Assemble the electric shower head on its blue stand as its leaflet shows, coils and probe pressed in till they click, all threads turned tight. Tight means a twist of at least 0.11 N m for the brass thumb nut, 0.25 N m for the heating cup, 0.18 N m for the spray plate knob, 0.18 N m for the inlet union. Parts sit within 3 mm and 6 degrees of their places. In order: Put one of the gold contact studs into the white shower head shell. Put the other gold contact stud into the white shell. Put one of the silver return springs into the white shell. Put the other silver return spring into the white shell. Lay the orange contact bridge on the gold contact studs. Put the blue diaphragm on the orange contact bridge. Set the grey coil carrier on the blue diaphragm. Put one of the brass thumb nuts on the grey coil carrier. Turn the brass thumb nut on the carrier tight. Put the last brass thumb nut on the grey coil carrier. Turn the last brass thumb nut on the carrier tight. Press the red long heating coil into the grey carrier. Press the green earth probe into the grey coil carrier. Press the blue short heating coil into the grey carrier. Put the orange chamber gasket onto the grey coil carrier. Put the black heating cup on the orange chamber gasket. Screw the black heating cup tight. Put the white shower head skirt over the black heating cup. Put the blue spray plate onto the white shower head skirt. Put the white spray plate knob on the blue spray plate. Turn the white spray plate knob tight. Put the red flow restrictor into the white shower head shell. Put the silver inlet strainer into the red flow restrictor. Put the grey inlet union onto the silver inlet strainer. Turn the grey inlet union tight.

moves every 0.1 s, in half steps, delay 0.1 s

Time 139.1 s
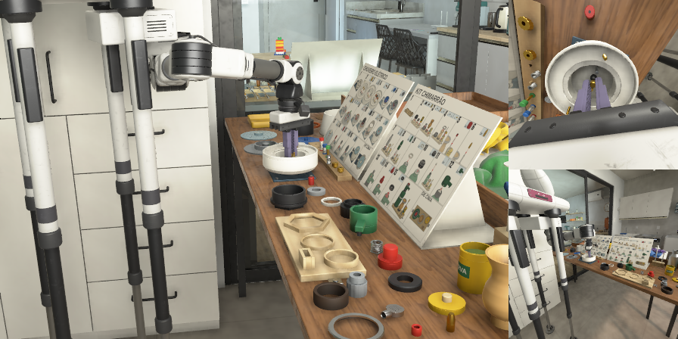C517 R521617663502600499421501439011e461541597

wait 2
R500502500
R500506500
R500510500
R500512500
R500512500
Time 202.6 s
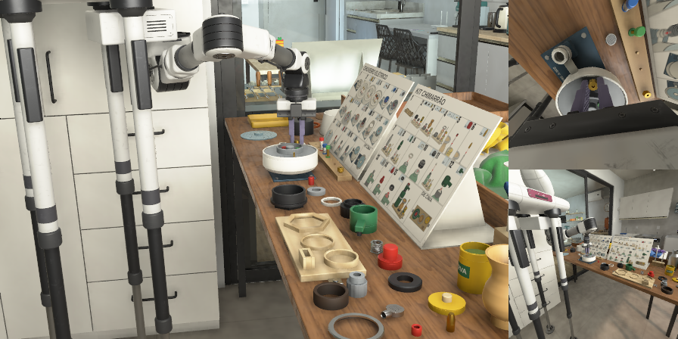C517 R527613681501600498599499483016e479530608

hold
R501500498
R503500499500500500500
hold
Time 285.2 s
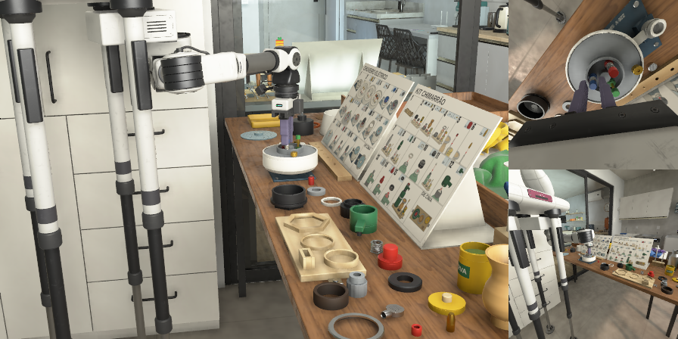C517 R518604661500600499538501592022e456545595

R514460568500502500540
R520480594500504500540
R521496605500504500540
R521504611500504500540
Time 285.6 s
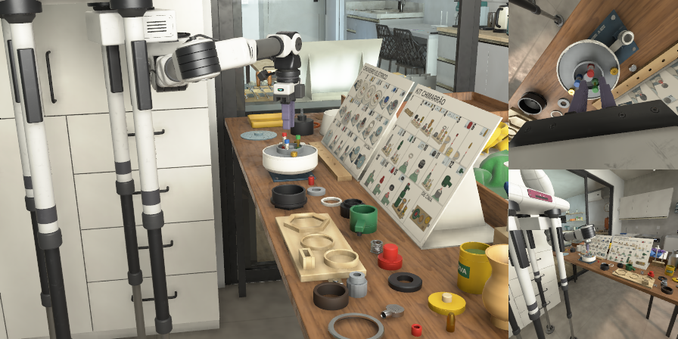C517 R521598676501600499540501591031e473540602

R521506611500504500540
R521506611500504500540
R523506612502504501539
R523506612
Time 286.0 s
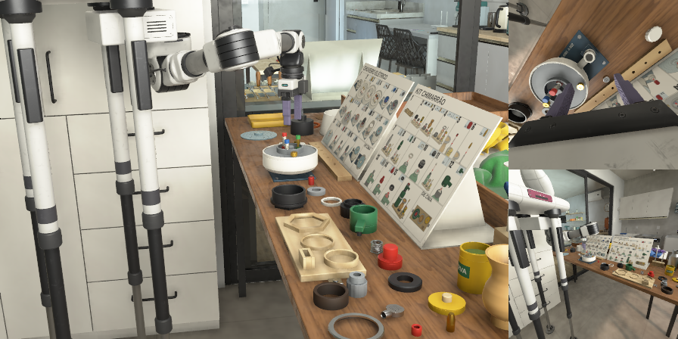C517 R525599699500600499543501590089e494536617

R521506609500504500500
R521506609e578502593
R521506611500504500500
R523506612
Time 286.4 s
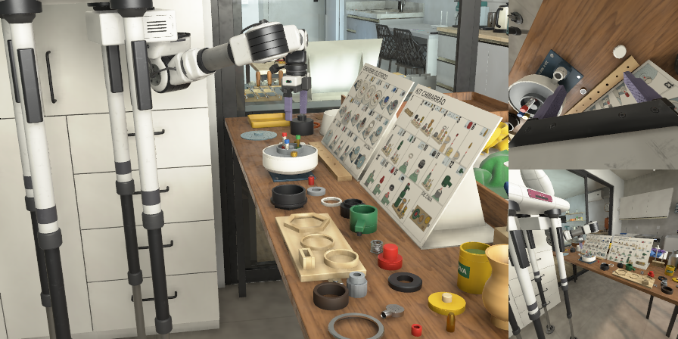C517 R529600721500600499545501589106e511536636

R523506612501504498500
R523506610501504498500
R523506610501504498500
R523506610
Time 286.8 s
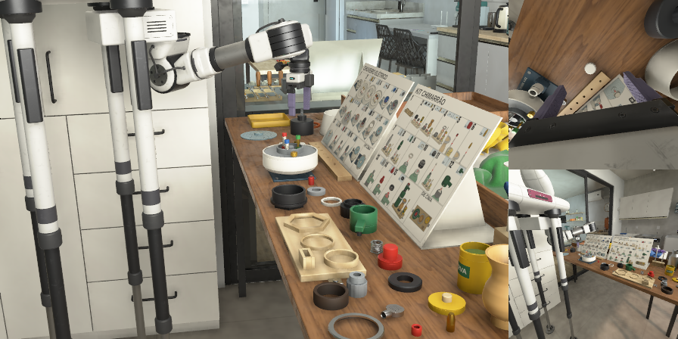C517 R533601744500600499547501588106e520537658

R521506611501504498500
R523508612
R523508612501504498500
R523508610
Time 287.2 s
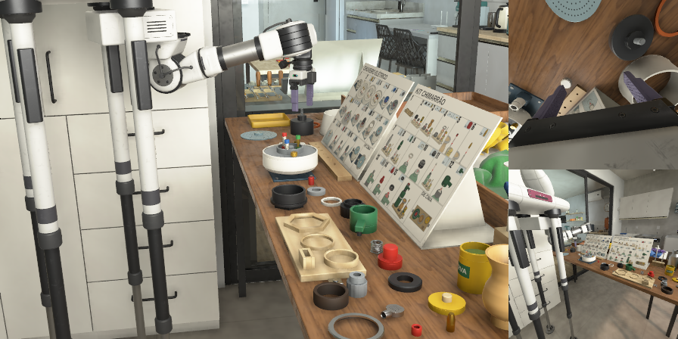C517 R537602767500600499549501587106e524539681

R523506610501504498500
R525506610501504498500
R525508610501504498500
R524516608
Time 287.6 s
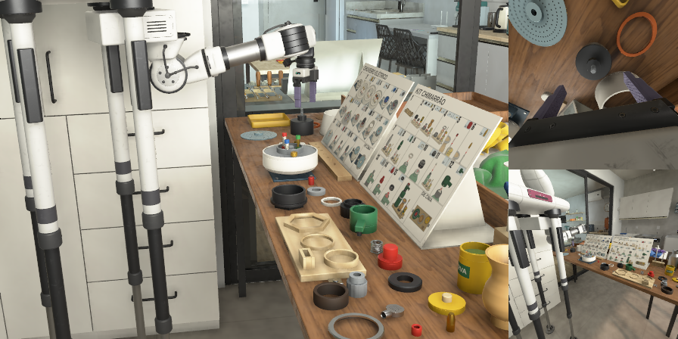C517 R542603790500600499552501585106e522543705

R521530603501504498500
R520556589
R517576572
R513582543
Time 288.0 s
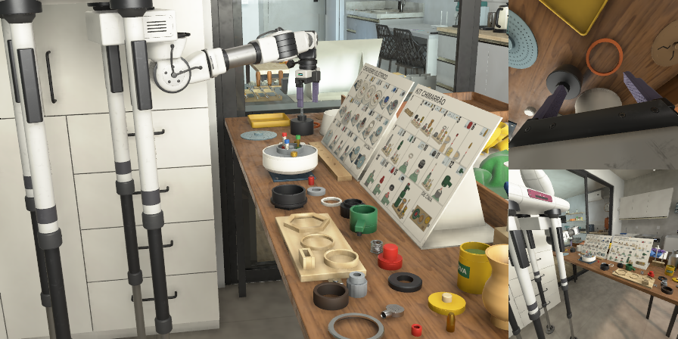C517 R545611810500600499554501584106e514552727

R506574519
R503554503
R502532501
R502512501
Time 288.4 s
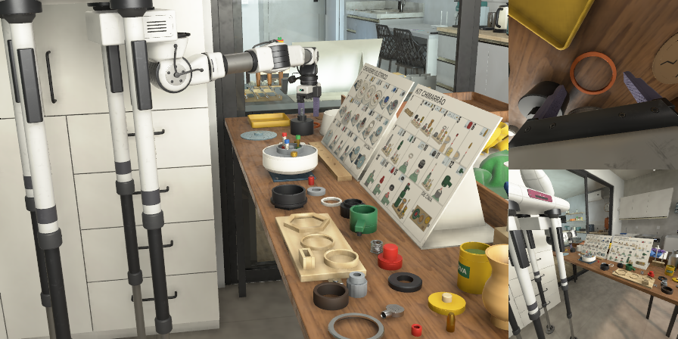C517 R546624814500600499554501584106e512558731

hold
hold
hold
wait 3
R495510502502502501500
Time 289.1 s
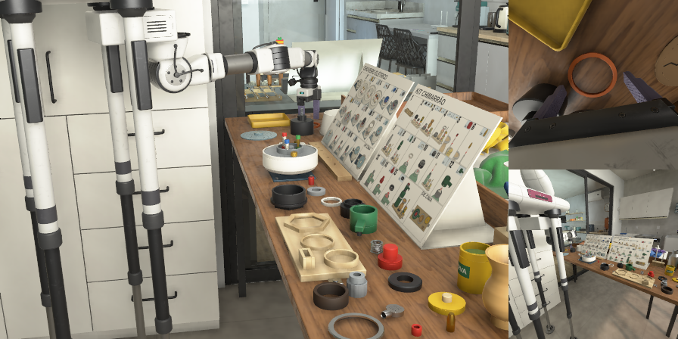C517 R546625814501600499554500584106e512558731

R492520504504502501500
R495524502
R499516502
R499508502
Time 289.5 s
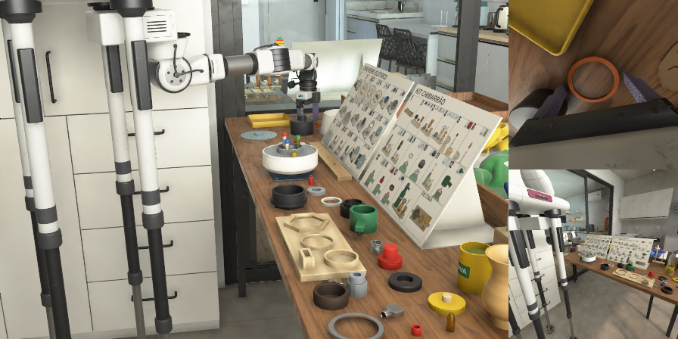C517 R545629815500600501555499584106e512560730

hold
hold
R500500500500500500474
hold
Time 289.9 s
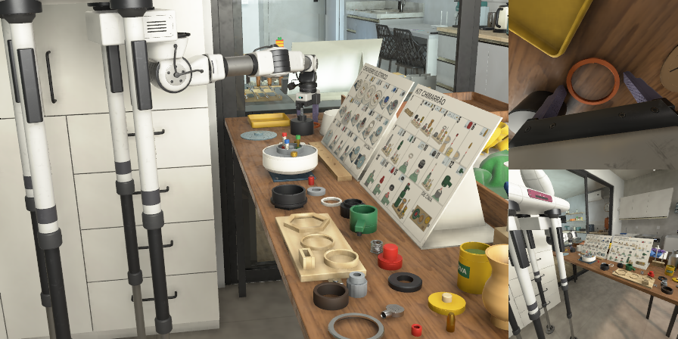C517 R545629815500600501555499584106e512560730

hold
hold
hold
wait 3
R500482500
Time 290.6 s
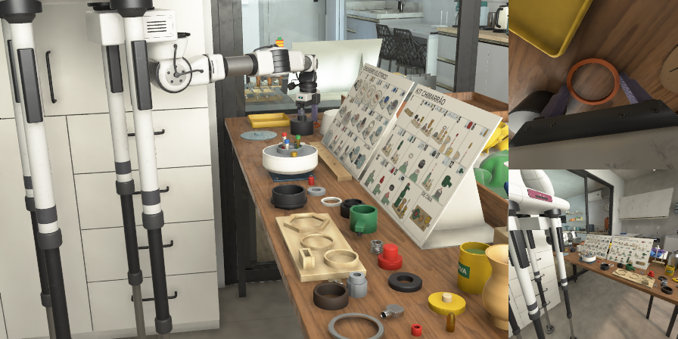C517 R545629815500600501555499584091e512560730

R503462499
R501430496
R500410489
R495406465500502500500
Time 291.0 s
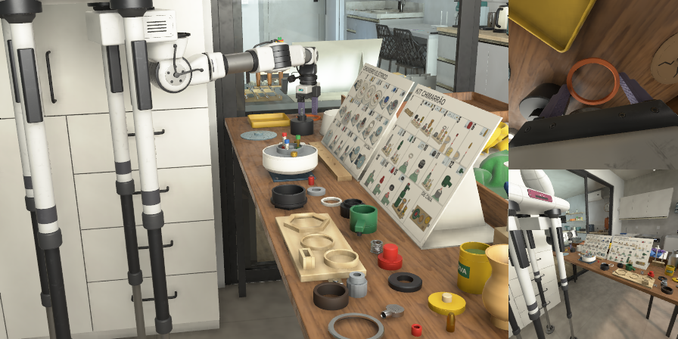C517 R545617814500600501555499584091e513554728

R490416437499506502500
R485436414499506502500
R482458400499506502500
R479478389499508502500e532476378
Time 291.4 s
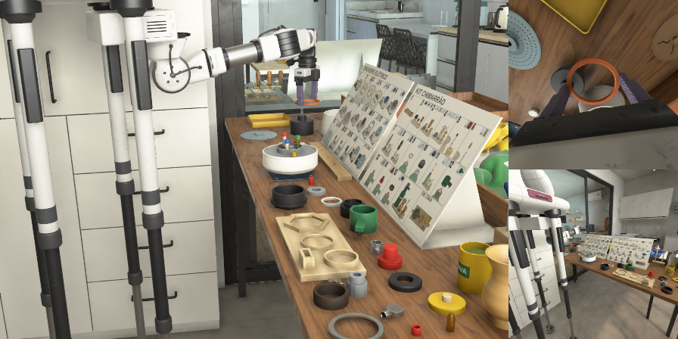C517 R543604798501600501558498582091e521543710

R479488385499508502500
R479494385499508502500
R478496387499508502500
R476496386499508504500
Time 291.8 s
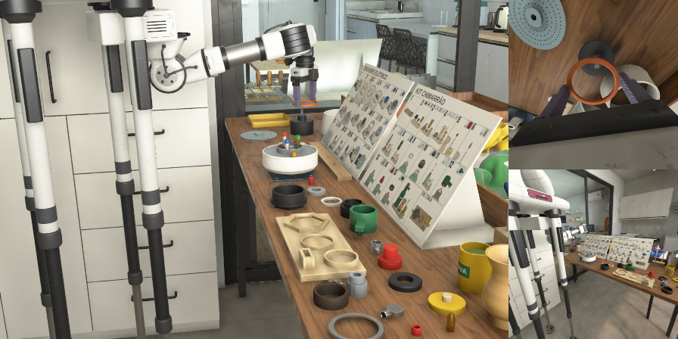C517 R539602775501600501562498578091e524539685

R477494384499508504500
R479494385497508501500
R479494385497506501500
R478494387499506502500
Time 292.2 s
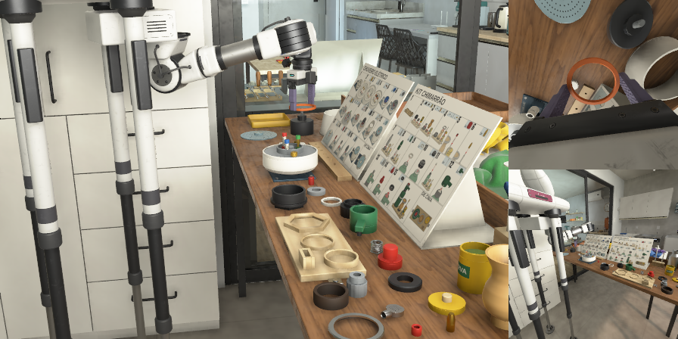C517 R535601752501600500566499575091e521535662

R480496387499508502500e462496389
R480496387500508500500
R478496387499508502500
R479494385499508502500
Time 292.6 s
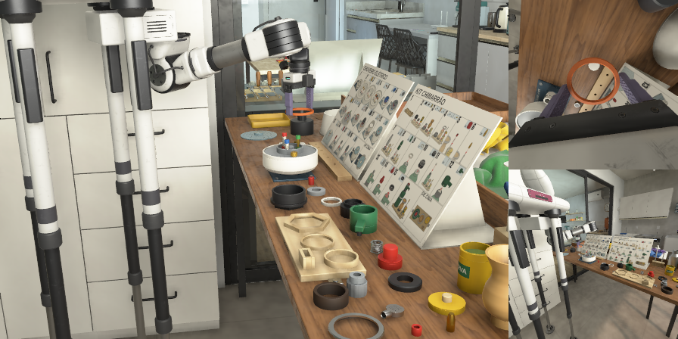C517 R531600729501600500570499571091e512534640

R479494385499508502500
R480494387500508500500
R480494387500506500500
R480494387498508499500e411508414
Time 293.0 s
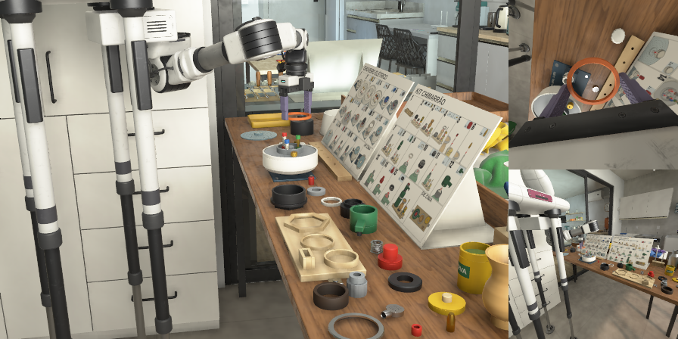C517 R527599705501600500574499568091e496533620

R480496387497508501500
R480496387499508502500
R480496387500506500500
R479502389498508499500
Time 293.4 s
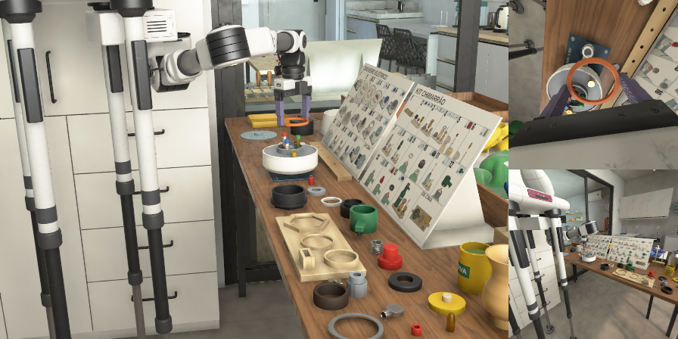C517 R523598682500600500577500564091e476536604

R481512396498508499500
R487536428
R493556464
R497552490
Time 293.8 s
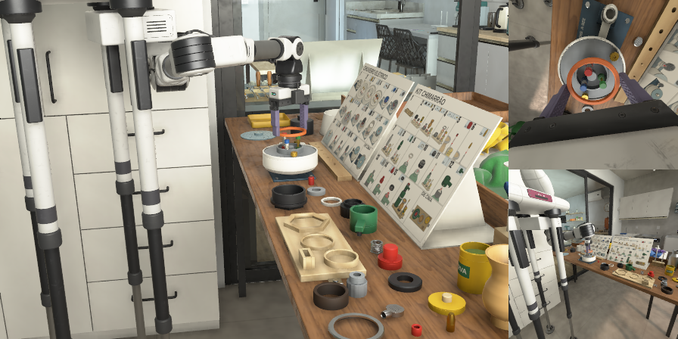C517 R520604666500600499579500561091e462540598

R501530498
R500512500
hold
hold
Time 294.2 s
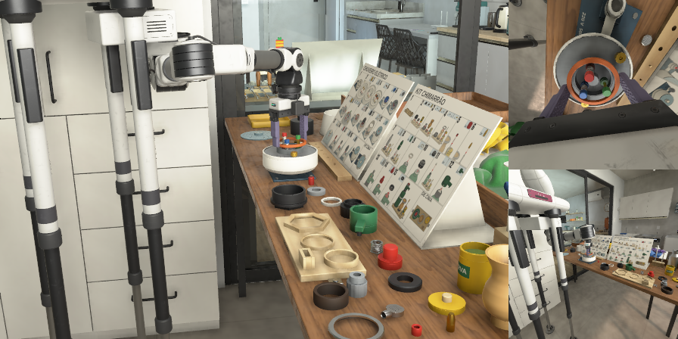C517 R520609666501600499579500561091e462541597

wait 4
R500502500
R500506500e501510498
R500510500
R500510500
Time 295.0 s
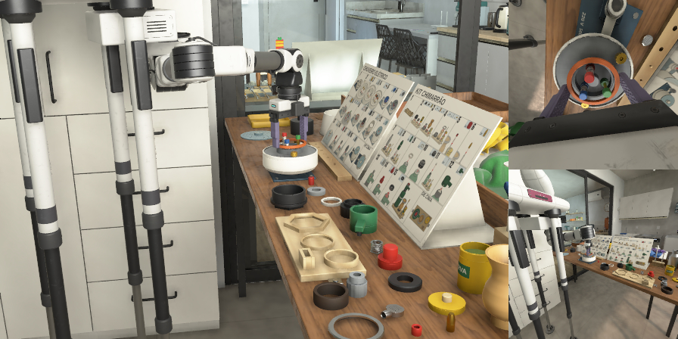C517 R520610666500600499579500561091e462543597

R500510500
R500510500
R500512500
R500512500
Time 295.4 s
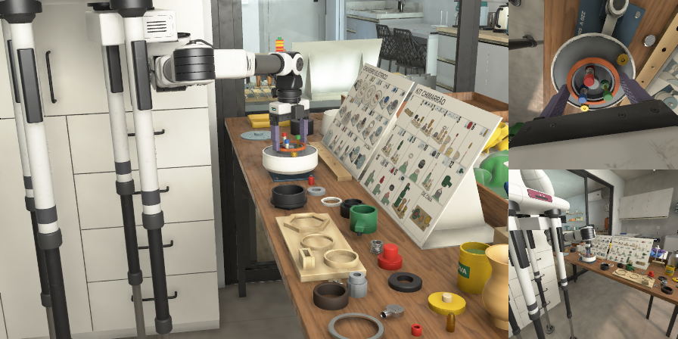C517 R520612666501600499579500561091e463544597

R500510500
R500510500
hold
R500504500
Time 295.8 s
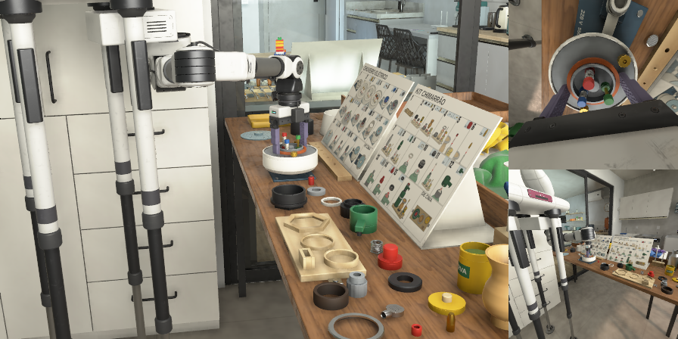C517 R521614666501600499579500561091e463545597

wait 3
R500500500500500500510
R500500500500500500508
hold
hold
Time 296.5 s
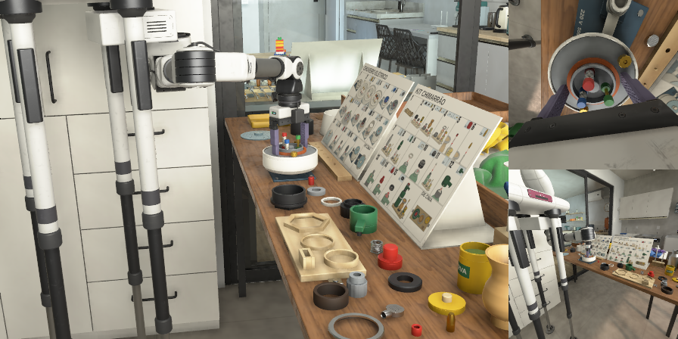C517 R521614666501600499579500561099e463545597

hold
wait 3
R500482500
R500462500
R502434505500498500500
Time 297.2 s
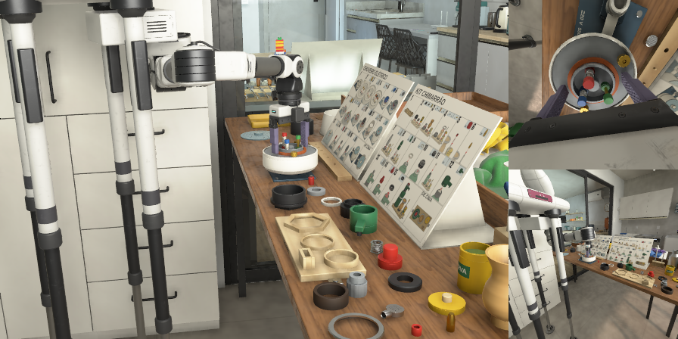C517 R521610666501600499579500561099e463543597

R505422517500494500500
R508436549500484500500
R514466583499472502460
R516492605499466502460
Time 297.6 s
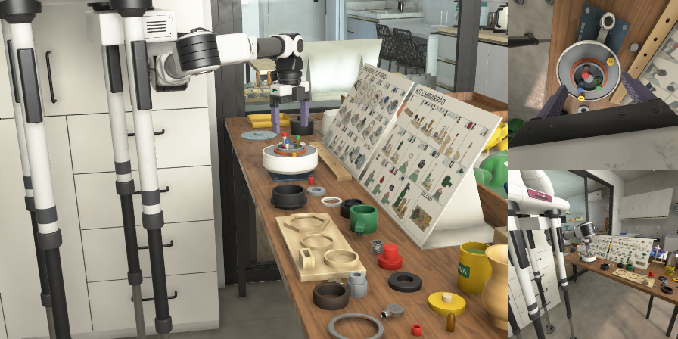C517 R522598675501600499572500569099e470536601

R517502610502464501460
R518504608502464501500e602510559
R518504608502462501460e599508568
R517506610500464500471e596504578
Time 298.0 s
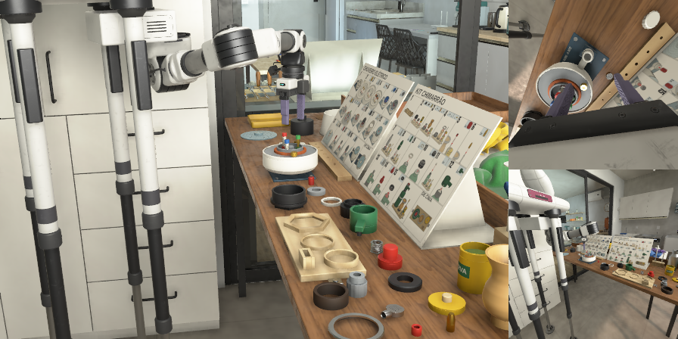C517 R525599698500600499552501585060e491537614

R517506610501464498500
R517504610501464498500
R517504610502464501500
R517506610502464501500
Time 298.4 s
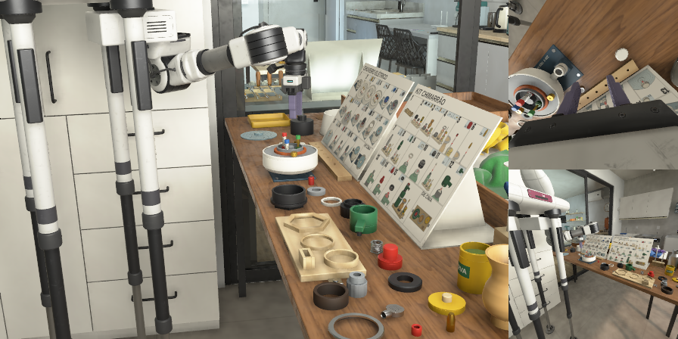C517 R528599720500600499529501596046e508537632

R518506608502464501500
R518506608501464498500
R519504610501464498500
R519506610501464498500
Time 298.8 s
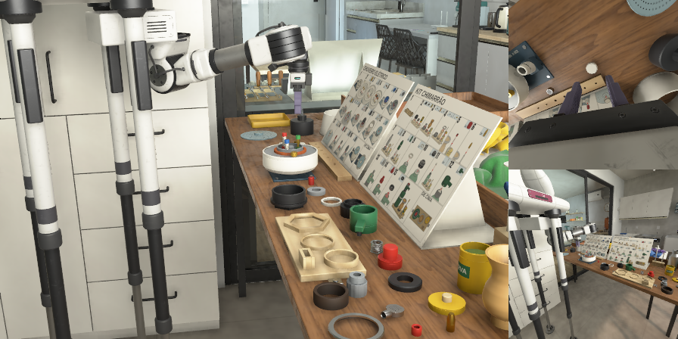C517 R532600743500600499504501600046e519539653

R518506608503462499500
R518506608503462499500
R517504610501464498500
R519504610501464498500
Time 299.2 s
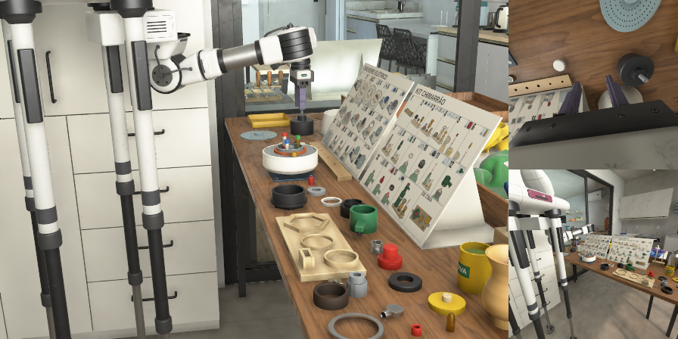C517 R535601765500600500478501597046e524542675

R518506608500464500500
R517510593502470501500
R513514572503476499500
R508516543503486499500
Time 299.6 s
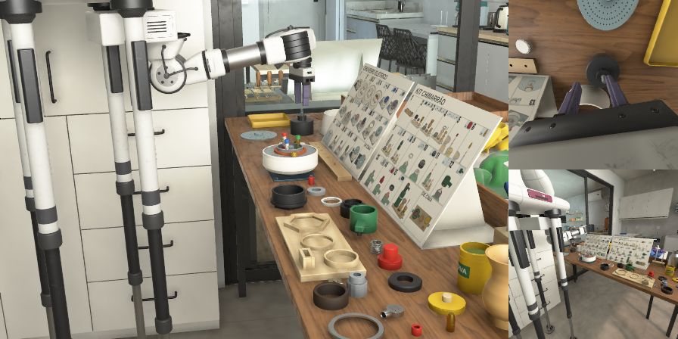C517 R537603784500600500457500590046e524545695

R504514518501494498500
R502508505
hold
hold
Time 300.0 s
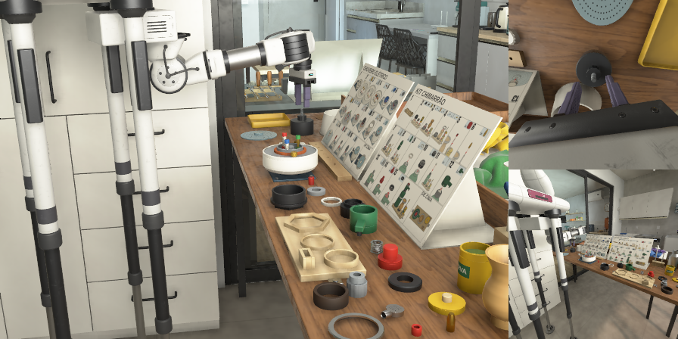C517 R538605787501600500455500589046e524546697

hold
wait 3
R498516499
R497532501
R497540501500498500500
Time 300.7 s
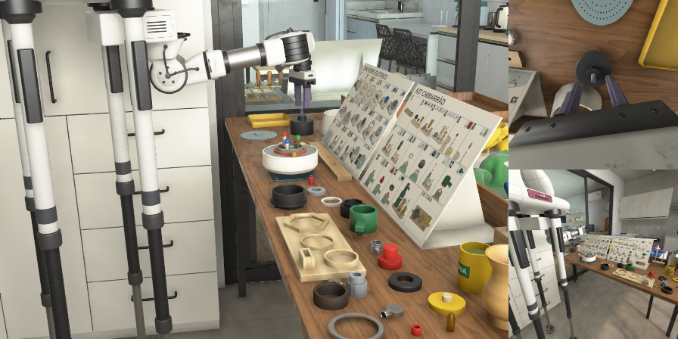C517 R538608787501600500455500589046e524547697

R497534501
R498532499
R500530500
R500526500
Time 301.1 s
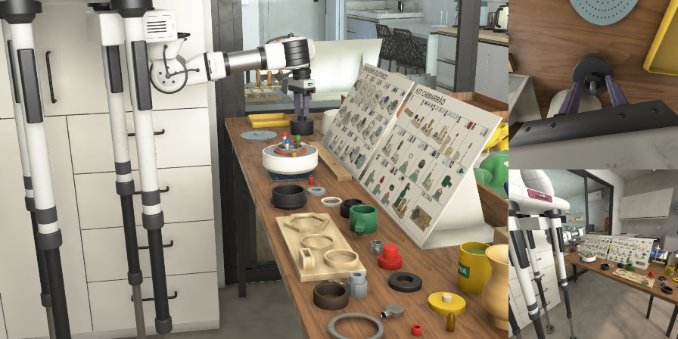C517 R537615787501600500454500589046e525551697

R500518500
hold
hold
hold
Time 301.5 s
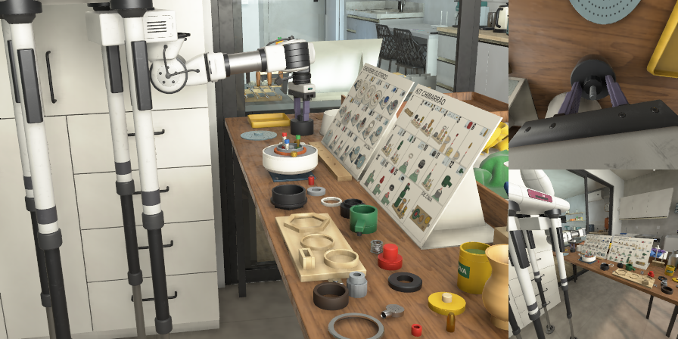C517 R538617787501600500454500589046e525552697

R500500500500500500475
hold
hold
hold
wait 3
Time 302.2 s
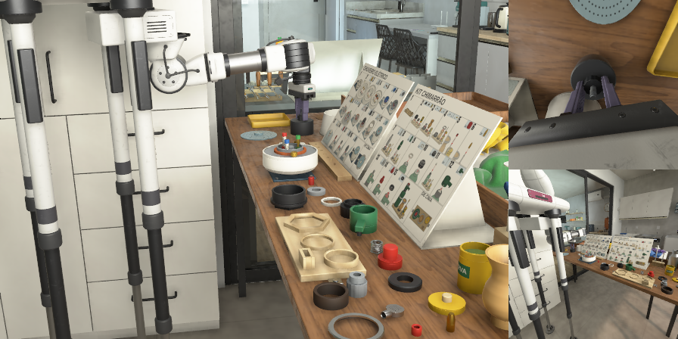C517 R538617787501600500454500589031e525552697

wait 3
R501484498
R500468489500496500500
R495458460500486500500e504486457
R489460428500476500500e505484424
R487464404501470503500
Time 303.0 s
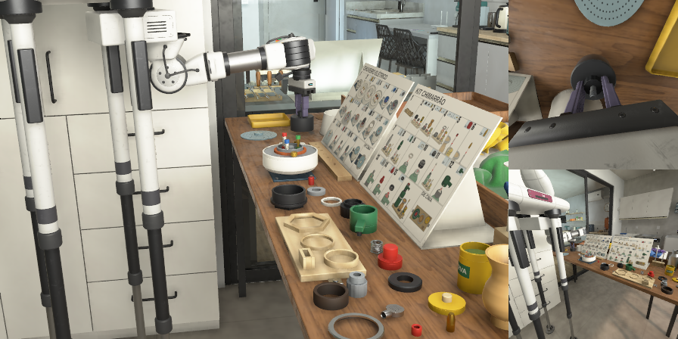C517 R537611782501600500448500586031e526549689

R484468395499466502500
R482470392499464502500
R482470392500464500500
R484470393499464502500
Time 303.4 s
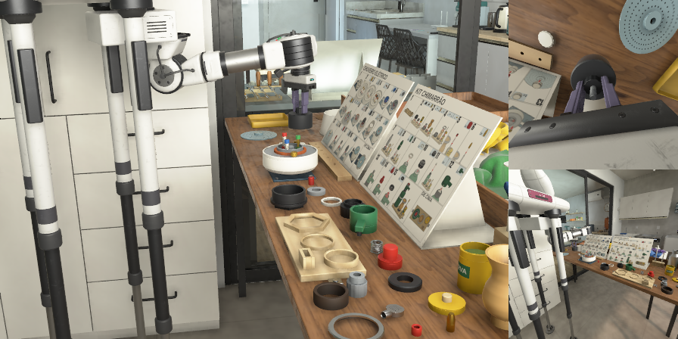C517 R534605761501600501430500571031e524545667

R482472392497464501500
R482472392497464501500
R482470392500464500500
R482470392499464502500
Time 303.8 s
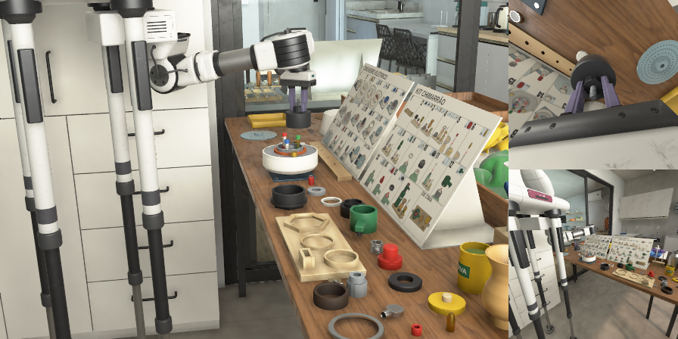C517 R531599739501600500414501551031e517543646

R482470392499464502500e447506401
R484472393499464502500
R485472391500464500500
R485472391500464500500
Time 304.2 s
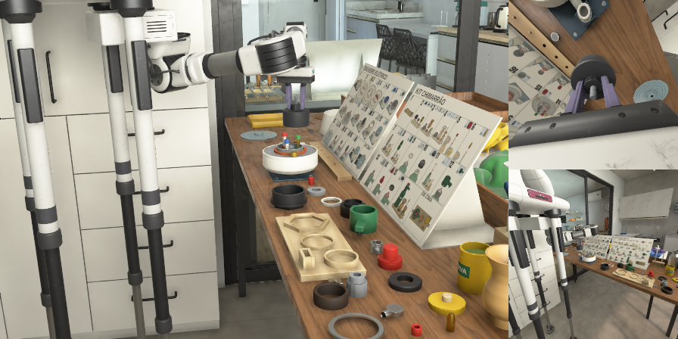C517 R528594717501600500404501528031e506544626

R484472393500464500500
R484472393497464501500e415496422
R484472393497464501500e406480429
R483476390497464501500e402488434
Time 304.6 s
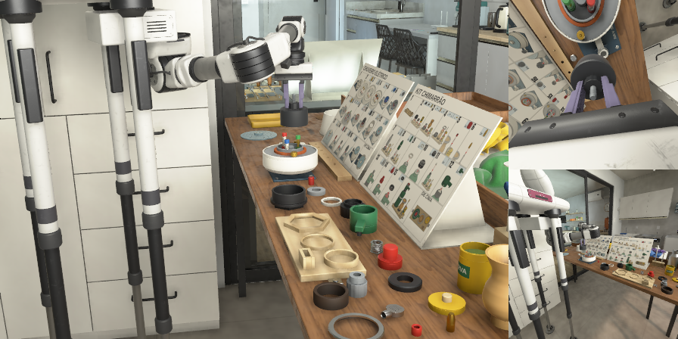C517 R525588695501600499400501503031e488543610

R483482390500464500500e392486439
R484498393500464500500e396502447
R484514401500466500500e401504457
R489538433499478502500e431500474
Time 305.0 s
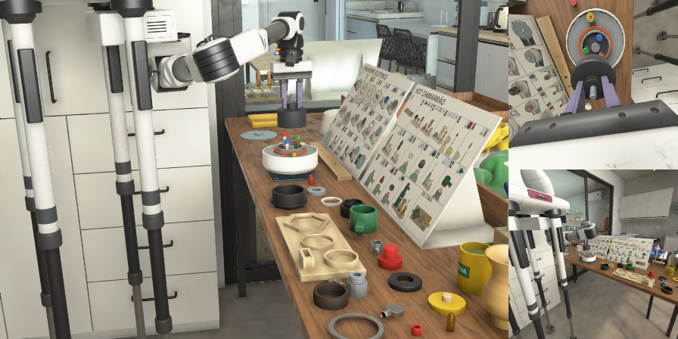C517 R522586673501600499403501478031e467544599

R495554466499490502500e462500487
R499548491498496499500e489512494
R498528499e497514497
R500510500
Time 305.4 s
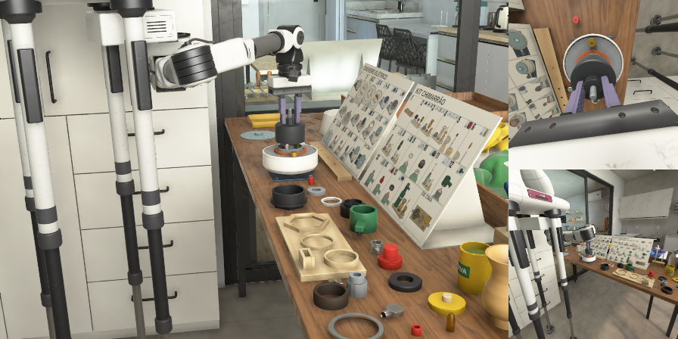C517 R521595666501600499405500470031e463545597

hold
hold
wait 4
R500502500
R498506499
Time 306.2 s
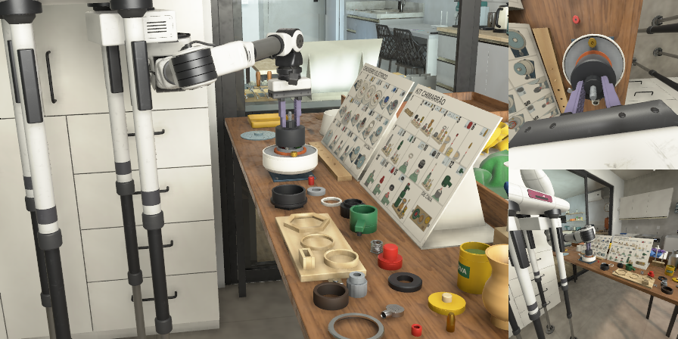C517 R521596666501600499405500470031e463545597

R497508501
R499510502
R499510502
R500510500
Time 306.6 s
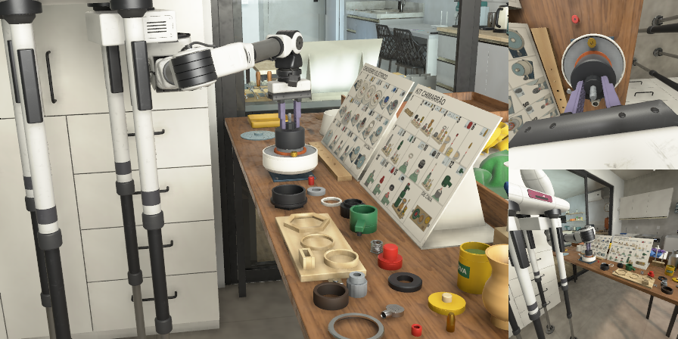C517 R520598666501600499404500470031e463546597

R500506500
hold
hold
R500502500500526500500
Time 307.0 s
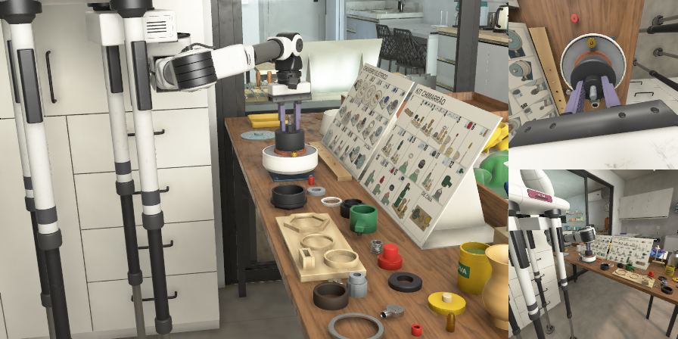C517 R520599666501600499405500470031e463546597

R500502500500558500500
R500502500500588500500
R500502500500604500500
R502502501500614500500
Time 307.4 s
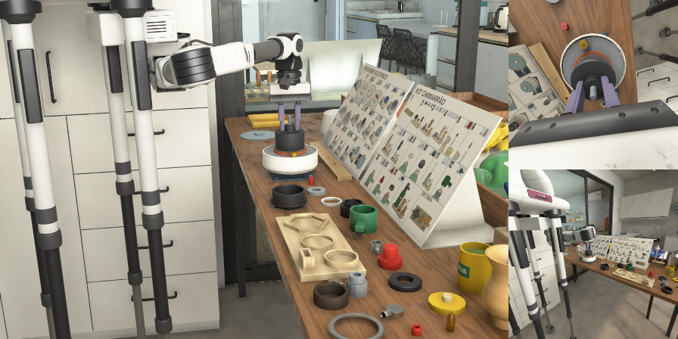C517 R520599666500600499401501514031e462542597

R502502501501616498500
R502502501501618498500
R502502501500618500500
R501502498500616500500
